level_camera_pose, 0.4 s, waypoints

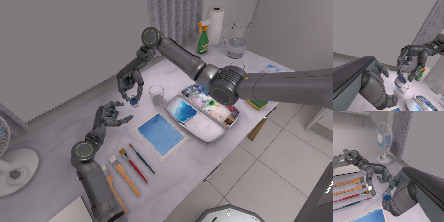R -175 527 506, 3 89 -46, -100 1 -5, 13, tips 17 34 147, 18 76 149, 8 54 75, -12 51 67, -26 50 61. L -213 571 470, 70 40 60, 57 20 -80, 38, tips 18 -17 148, 18 -94 149, 7 -52 88, -11 -48 78, -26 -47 70. Camera 728, -5 78 63, 100 6 0
R456632376503589454400501495013t500500500i500500500m500500500r500500500l500500500 L447643367570540560557520420038t500500500i500500500m500500500r500500500l500500500

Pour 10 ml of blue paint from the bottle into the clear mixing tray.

R451634378498587451400500504000t501513497i502488496m500499501r500500501 L437640352570540560557520420037l500501499
